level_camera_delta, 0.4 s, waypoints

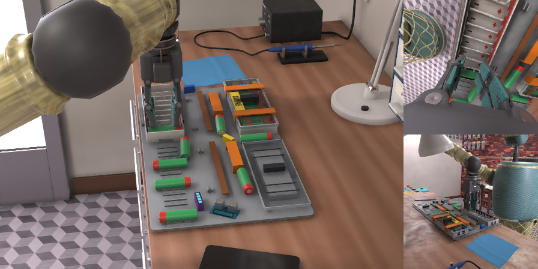R -91 659 1191, 0 100 0, 99 0 12, 34. Camera 713, -1 51 86, 100 2 0

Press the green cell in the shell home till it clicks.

R500503499500500499492
